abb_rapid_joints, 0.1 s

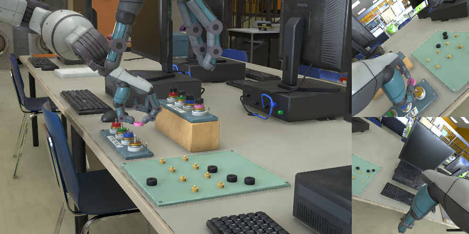R joints 83 90 -39 129 75 -72 41, 585 -420 342, 0 0 -100, 100 0 0, 119, tips 21 -14 152, 30 130 154, 6 130 155. L joints 98 63 -90 130 30 -69 77, 628 205 83, 6 0 -100, -100 4 -6, 10, tips 24 -36 134, 27 -77 136, 9 -56 79. Torso joints 406. Base. Camera 459 -1159 428, 19 95 -23, 98 -20 1
T_ROB_R: MoveAbsJ [82.6,90.0,-39.3,128.8,75.0,-72.0,41.2], vmax, fine, tool0;
T_ROB_R: g_MoveTo 119.0;
T_ROB_R: Set_thumb [21.3,-13.6,151.9];
T_ROB_R: Set_index [29.9,129.6,153.6];
T_ROB_R: Set_middle [5.7,130.2,154.5];
T_ROB_L: MoveAbsJ [97.6,63.0,-89.9,129.8,30.1,-68.6,76.9], vmax, fine, tool0;
T_ROB_L: g_MoveTo 10.2;
T_ROB_L: Set_thumb [23.7,-35.8,133.9];
T_ROB_L: Set_index [26.7,-76.7,136.3];
T_ROB_L: Set_middle [8.7,-56.2,79.3];
Set_torso [405.9];
Set_base [0.0,0.0,0.0];

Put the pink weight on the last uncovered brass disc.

T_ROB_R: MoveAbsJ [82.6,89.9,-39.2,128.8,74.9,-72.2,41.2], vmax, fine, tool0;
T_ROB_L: MoveAbsJ [97.7,63.9,-90.2,130.7,30.3,-68.9,77.0], vmax, fine, tool0;
T_ROB_L: g_MoveTo 0.0;
T_ROB_L: Set_thumb [24.8,-44.4,130.6];
T_ROB_L: Set_index [27.3,-68.6,132.7];
T_ROB_L: Set_middle [8.7,-56.2,79.2];
Set_base [0.0,0.1,0.0];
